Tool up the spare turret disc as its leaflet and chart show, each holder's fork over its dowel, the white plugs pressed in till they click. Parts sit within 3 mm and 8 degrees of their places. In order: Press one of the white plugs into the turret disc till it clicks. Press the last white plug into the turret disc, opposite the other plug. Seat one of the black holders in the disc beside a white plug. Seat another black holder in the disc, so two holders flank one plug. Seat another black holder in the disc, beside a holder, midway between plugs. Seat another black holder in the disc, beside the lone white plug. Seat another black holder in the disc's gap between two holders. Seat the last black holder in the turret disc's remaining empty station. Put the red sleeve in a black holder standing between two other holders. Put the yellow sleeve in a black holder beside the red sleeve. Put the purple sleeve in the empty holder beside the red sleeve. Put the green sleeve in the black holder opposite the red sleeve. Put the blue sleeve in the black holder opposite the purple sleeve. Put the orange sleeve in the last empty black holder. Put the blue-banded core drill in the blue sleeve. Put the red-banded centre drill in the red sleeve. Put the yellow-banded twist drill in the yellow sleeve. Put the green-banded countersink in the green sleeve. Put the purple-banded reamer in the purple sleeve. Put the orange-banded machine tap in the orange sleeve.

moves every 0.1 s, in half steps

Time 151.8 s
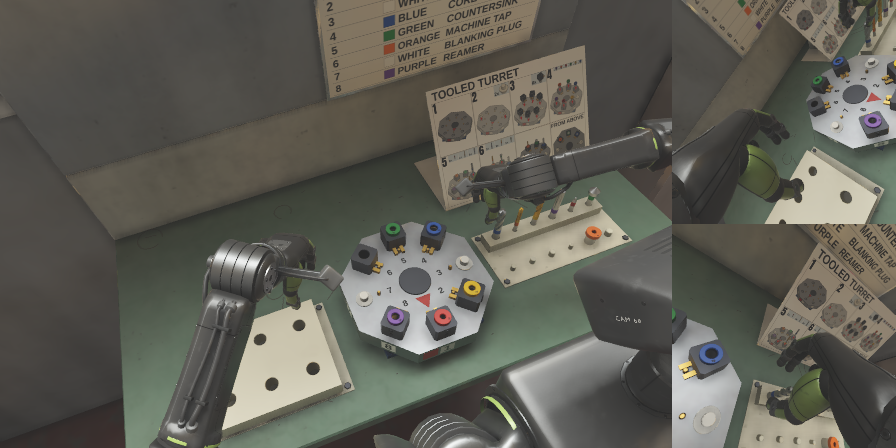C552 R559689409499600501491499600044t515517624i524576625m507576625r490540566l479538559e639641396 L467662352501600501483501401058t515490625i524417626m506417625r490460566l479460559e442645262

R608500505499500498500
R609502507
R611506506
R610512504
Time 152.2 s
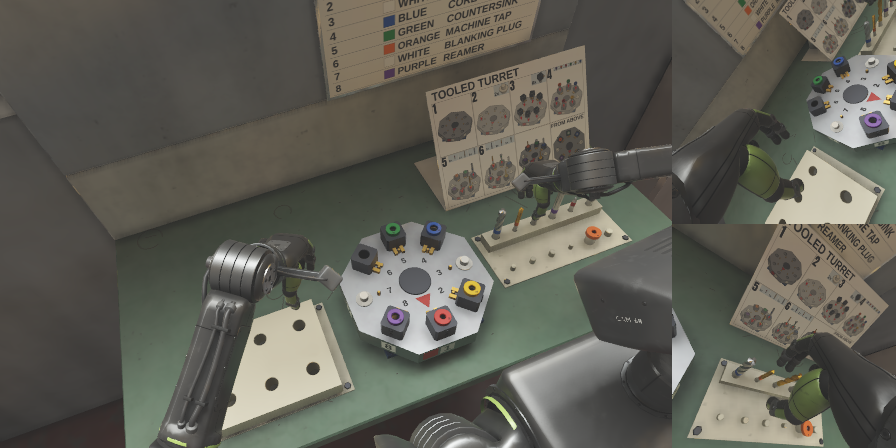C552 R583690411500600500491500600044t515517624i524576625m507576625r490540566l478539560e663644386 L466663352501600501483501401058t515490625i524417626m506417625r490460566l479460559e442645262

R608518505
R606524506
R597530505
R588536503
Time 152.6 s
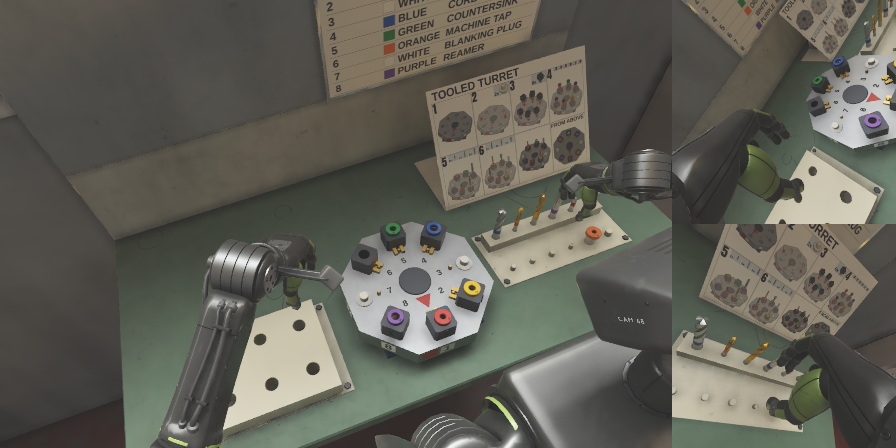C552 R606695412500600500491500600044t515517624i524576625m507576625r490540566l478539560e684649368 L467662352501600501483501401058t515490625i524417626m506417625r490460566l479460559e442645262

R574544503
R560550501
R547556500
R533562500
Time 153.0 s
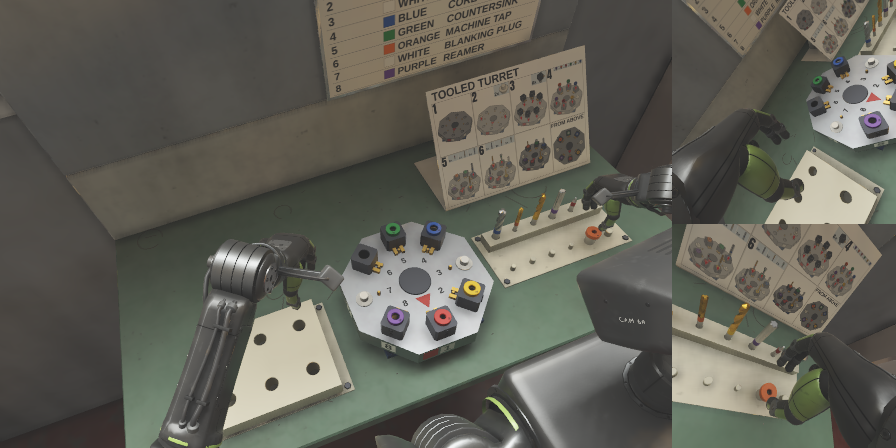C552 R620707413500600500491500600044t515517624i524576625m507576625r490540566l478539560e692651355 L467662352500600501483501401058t515490625i524417626m506417625r490460566l479460559e442645262

R520560500
R509552500
R504538498
R501522497
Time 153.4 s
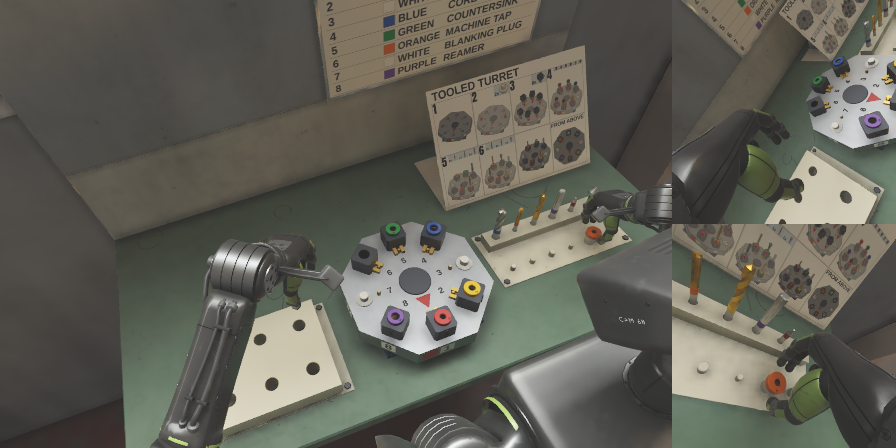C552 R622718414500600500491500600044t515517624i524576625m507576625r490540566l478539560e692653355 L467662352500600500483501401058t515490625i524417626m506417625r490460566l479460559e442645262

R499508498
hold
hold
Rt500505500i500495500m500495500
hold
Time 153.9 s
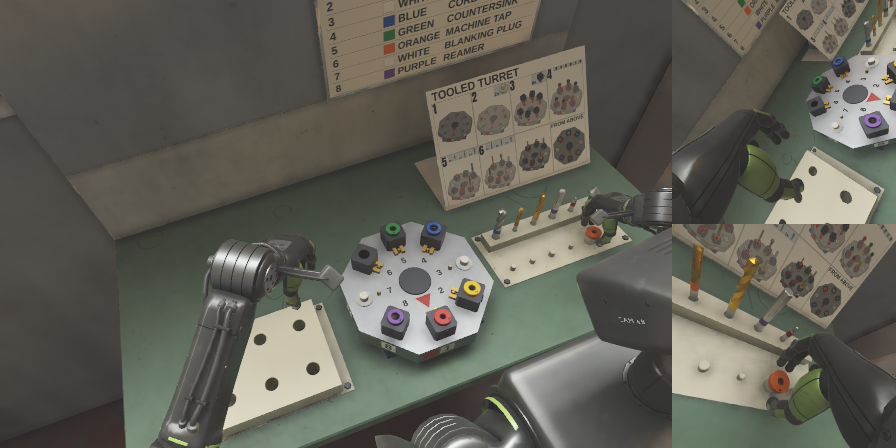C552 R622720414500600500491500600043t515518624i524575625m507576625r490540566l478539560e692653355 L467662352500600501483501401058t515490625i524417626m506417625r490460566l479460559e442645262

Ri500495500m500495500
Rt500504500i500495500m500495500
Ri500495500m500495500
Rt500503500i500495500m500495500
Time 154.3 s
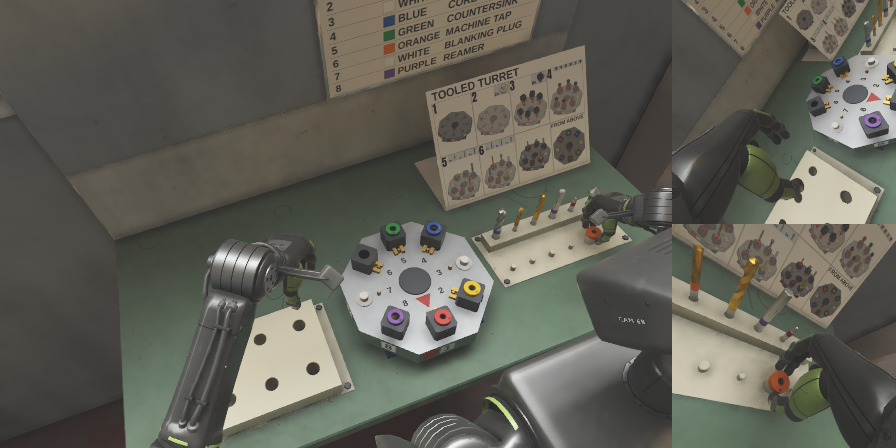C552 R622720414500600500491500600030t515523624i524568625m507569625r490540566l478539560e692653355 L467662352500600501483501401058t515490625i524417626m506417625r490460566l479460559e442645262

Rt500504500i500495500m500495500
Ri500495500m500499500
Rt500501500i499499500m500499500
Rt500505499i499497499m499497499r500500499l501501499
Rt501510498i499496498m499494498r500500497l501500497
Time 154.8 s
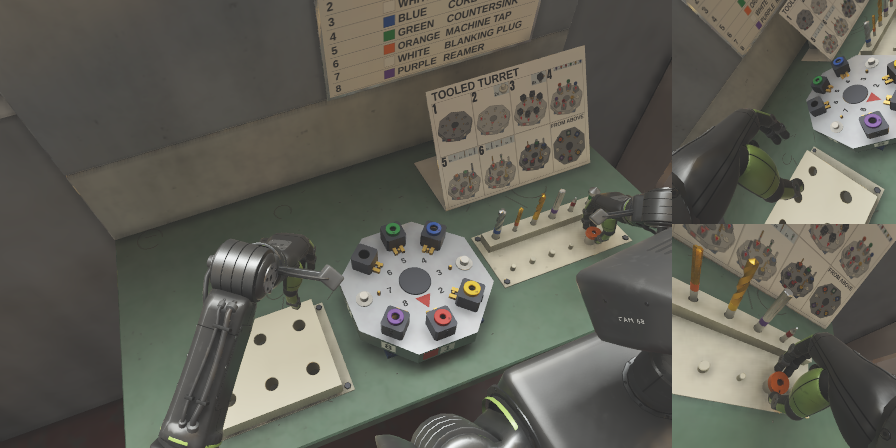C552 R622720414500600500491500600027t515524624i524566626m507567626r490540566l479539559e692653355 L467662352500600500483501401058t515490625i524417626m506417625r490460566l479460559e442645262

Rt501511497i499494498
R501498497t501512497i499493498m500493497r500500497l501500497
R501488497m500493498r500500497l501501497
R501474497
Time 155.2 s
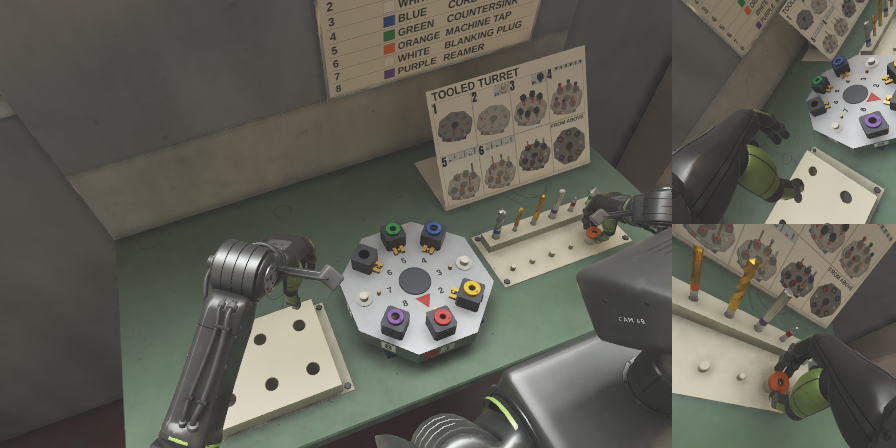C552 R622719414500600500491500600025t515526624i524565625m506566625r490540562l479539556e692653355 L467662352500600500483501401058t515490625i524417626m506417625r490460566l479460559e442645262

R499452498r500500497l500500498
R496436497r500500497l500500498
R485430496500498500500
R469434495500494500500
